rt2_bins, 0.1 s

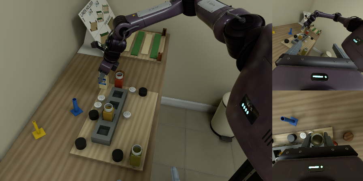R 463 -548 130, 31 -13 -94, -42 -91 -1, 44. L 395 67 370, -18 -97 -16, -90 9 44, 110. Camera 473 238 805, -16 -70 -70, -99 16 7

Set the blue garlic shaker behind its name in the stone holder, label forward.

0 130 142 139 130 131 107 175 128 128 128 128 128 128 0
